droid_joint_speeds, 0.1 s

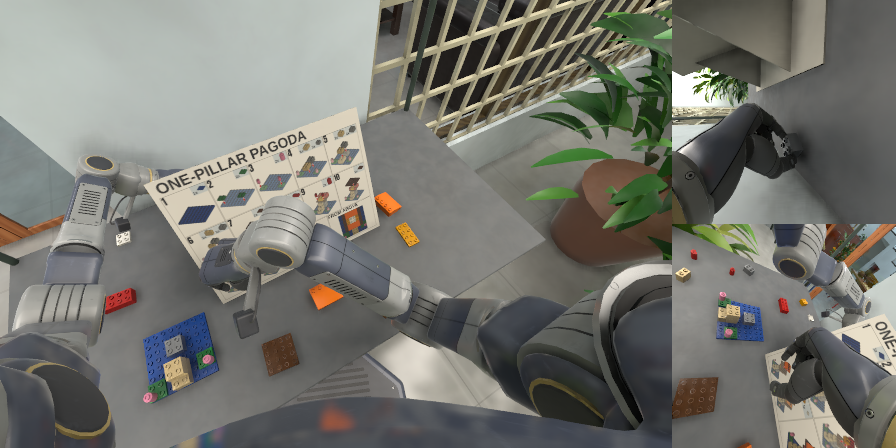R joints -23 27 -36 109 24 -93 -5, 281 149 141, 0 0 -100, 24 97 0, 23, tips 15 20 124, 15 73 125, 6 43 74, -10 40 66, -22 39 59. L joints 42 52 -48 40 87 -79 -143, 606 289 22, 57 -19 -80, 31 95 0, 15, tips 15 -25 124, 15 -65 125, 7 -43 66, -10 -40 59, -21 -40 53. Torso joints 539. Base. Camera 100 -6 644, 51 -6 -86, -12 -99 0

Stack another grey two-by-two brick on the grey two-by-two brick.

[0.00, 0.00, 0.00, 0.00, 0.00, 0.00, 0.00, 0.76, 0.000, 0.000, 0.000, 0.000, 0.000, 0.000, 0.000, 0.000, 0.000, 0.000, 0.000, 0.000, 0.000, 0.000, 0.000, 0.03, 0.01, 0.00, 0.10, -0.01, -0.04, 0.09, 1.00, 0.000, 0.000, 0.000, 0.000, 0.000, 0.000, 0.000, -0.005, -0.009, 0.001, -0.005, -0.011, 0.000, 0.000, 0.000, 0.000, 0.000, 0.000, 0.00]
